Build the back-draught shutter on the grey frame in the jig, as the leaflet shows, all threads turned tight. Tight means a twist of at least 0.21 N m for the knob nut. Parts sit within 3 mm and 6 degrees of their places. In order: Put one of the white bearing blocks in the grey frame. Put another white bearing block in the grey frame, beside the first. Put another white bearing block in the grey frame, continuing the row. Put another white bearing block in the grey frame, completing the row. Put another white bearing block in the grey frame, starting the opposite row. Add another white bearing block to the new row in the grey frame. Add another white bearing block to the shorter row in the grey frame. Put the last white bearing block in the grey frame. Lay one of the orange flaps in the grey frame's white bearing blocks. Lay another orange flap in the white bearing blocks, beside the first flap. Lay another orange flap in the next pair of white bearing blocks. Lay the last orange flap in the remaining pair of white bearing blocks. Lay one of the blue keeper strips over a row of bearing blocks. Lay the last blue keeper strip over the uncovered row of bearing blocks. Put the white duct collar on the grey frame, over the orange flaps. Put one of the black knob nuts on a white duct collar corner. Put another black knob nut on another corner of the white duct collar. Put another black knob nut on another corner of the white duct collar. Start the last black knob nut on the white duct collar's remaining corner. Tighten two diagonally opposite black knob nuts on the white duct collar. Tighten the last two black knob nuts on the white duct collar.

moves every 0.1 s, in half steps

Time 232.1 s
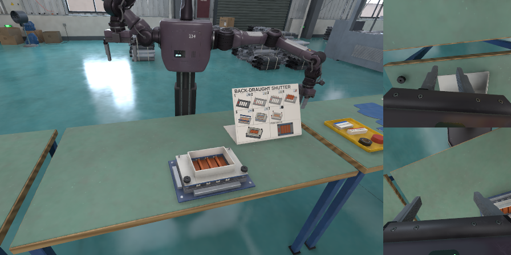C533 R418562486500600500600500502110e383489554 L672636531500600500507500400038e619542576

L432522579500508500500
L423524568500506500500
L415524559499504502500
L409520548
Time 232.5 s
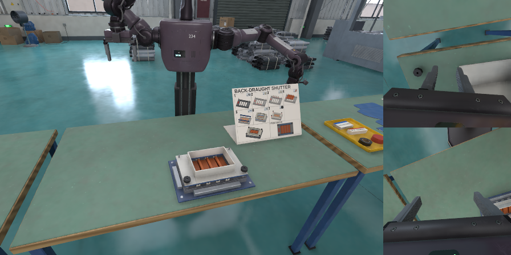C533 R418562486500600500600500502110e383489553 L656641546501600500502500400038e610539595

L402520540500502500500
L397518527500500500500
L395516518e463498542
L396516511500494500500e468504534
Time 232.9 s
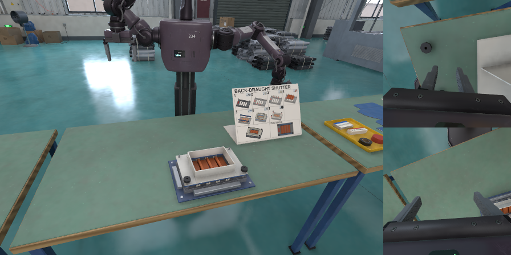C533 R418562486500600500600500502110e383489553 L633646552501600500502500400038e601537607

L397518506500492500500e478488523
L400522506499490502500e493464502
L407526507499488502500e510456479
L432526505502490501500e519468472
